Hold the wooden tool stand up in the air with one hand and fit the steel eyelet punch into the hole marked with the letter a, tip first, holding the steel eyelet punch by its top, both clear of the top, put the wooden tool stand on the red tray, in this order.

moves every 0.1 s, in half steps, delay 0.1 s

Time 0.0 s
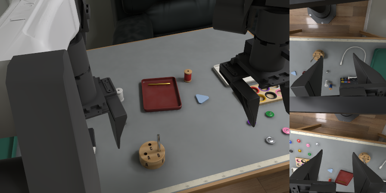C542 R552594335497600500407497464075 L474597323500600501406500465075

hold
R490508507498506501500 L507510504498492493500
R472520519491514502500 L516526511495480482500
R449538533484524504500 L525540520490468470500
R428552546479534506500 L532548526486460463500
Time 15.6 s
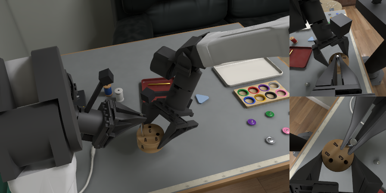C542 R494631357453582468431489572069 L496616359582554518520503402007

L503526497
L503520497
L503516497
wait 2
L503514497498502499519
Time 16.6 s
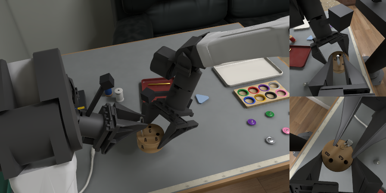C542 R494632357453582468431489572069 L496618358583553518520502402026

L463502491500498500500
L434494485498494499500
L405484483498490499500
L401478483499488502500
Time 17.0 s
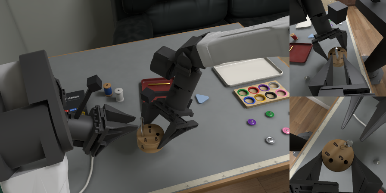C542 R494631357453582468431489572069 L485616356582553521523502403026

L409476484499488502500
L437484486498490499500
L467494492
hold
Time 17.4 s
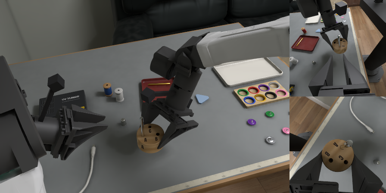C542 R494632357453582468431489572069 L473612353581553526529502404026

hold
hold
R489480503502494509500
R490498505502488509500
R488516505502482509500
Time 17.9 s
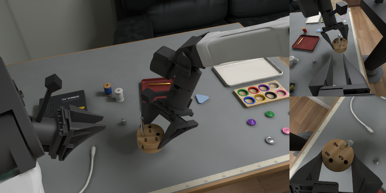C542 R494632358453582468430488571069 L472612353581553526530502405026

R493538504498480506500
R499548502498482501500
R502548499496484499500
R502542499496490501500
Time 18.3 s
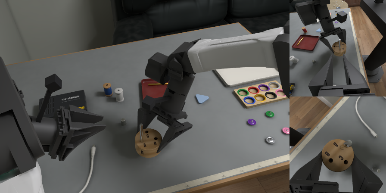C542 R493640358457582463421485560069 L472612353581553526530502405026

R502538499
R502528501
R500524500
R501522498
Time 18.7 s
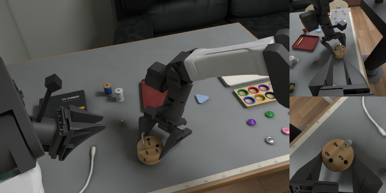C542 R493646358457582463421485559069 L472612353581553526530502405026

R503520497
hold
hold
hold
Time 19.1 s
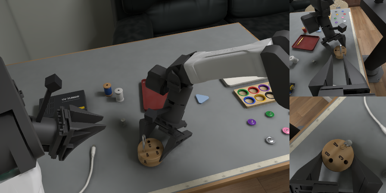C542 R494648358457583463421486559069 L472612353581553526530502405026

R501508498496498501500
R498510499494498500500
R498512501492500500500
R496506501494500500500
R496502501
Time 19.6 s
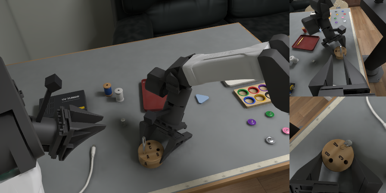C542 R494650358459582461420489559069 L472612353581553526530502405026

hold
R500502500
hold
R501504498496500501510
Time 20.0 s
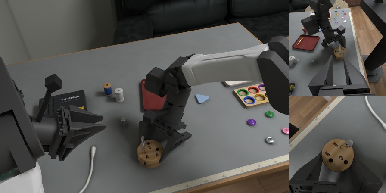C542 R493650358459582461420488559069 L472612353581553526530502405026

hold
R500498500498498501500
R498468506501500504500
R497438512503500505500
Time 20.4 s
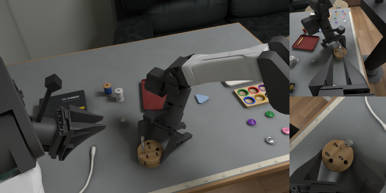C542 R493649358459582461420488559075 L472612353581553526530502405026

R499418510503500505500
R499406510505498506500
R494402505515492504500
R493402496529486502500
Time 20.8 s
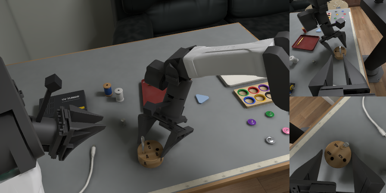C542 R494640358460583460419488558075 L472612353581553526530502405026

R495414494542480500500
R496430486549474498500
R497452482551472496500
R499466481552472492500
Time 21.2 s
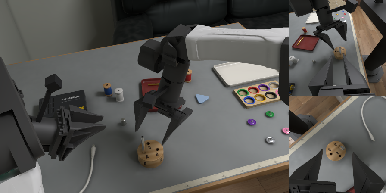C542 R494628357466591478412477542075 L472612353581553526530502405026

R500470485554474493500
R498474491554474495500
R497478497553474497500
R494478500555474497500
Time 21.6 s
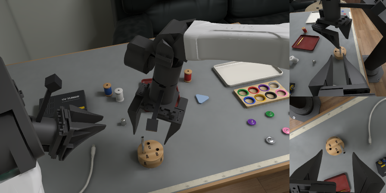C542 R494626354475597505405474516075 L472612353581553526530502405026

R494480500555474497500
R494480498556476495500
R494484498555478497500
R496490499556478495500
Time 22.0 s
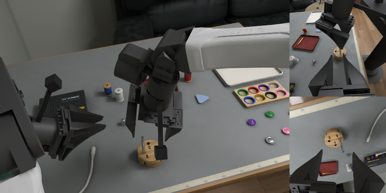C542 R494626353477591534403479492075 L472612353581553526530502405026

R499492498556480493500
R499492498556482495500
R499492498547486497500
R499492498534488499500
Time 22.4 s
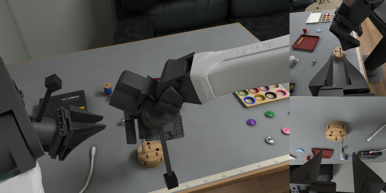C542 R495629352477575561404492474075 L472612353581553526530502405026

R496488499520492502500
hold
hold
R496480501505500506500
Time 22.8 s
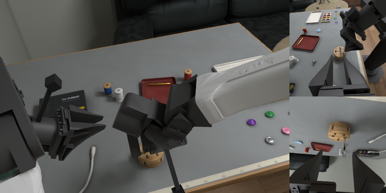C542 R495630352476569568405497469075 L472612353581553526530502405026

hold
hold
R500514500502500501500
R504550501501502496500
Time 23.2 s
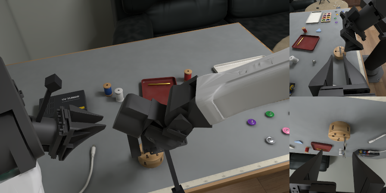C542 R496631352476569568405497469075 L472612353581553526530502405026

R502568501
R499574502502502499500
R505580510503504497500
R508580515504506495500
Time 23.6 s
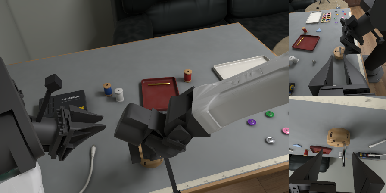C542 R495639353476568569405496470075 L472612353581553526530502405026

R500564527501504496500
R490542541500502500500
R485524544499500502500
R485516535
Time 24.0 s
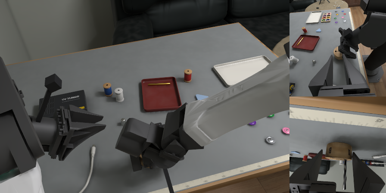C542 R494649358478568570404498472075 L472612353581553526530502405026

R489512522
hold
hold
hold
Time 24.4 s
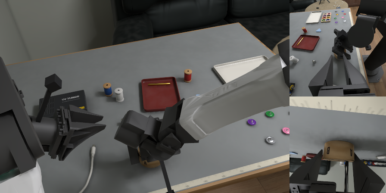C542 R494649361478568570404498472075 L472612353581553526530502405026

R496510501498498501483
hold
hold
hold
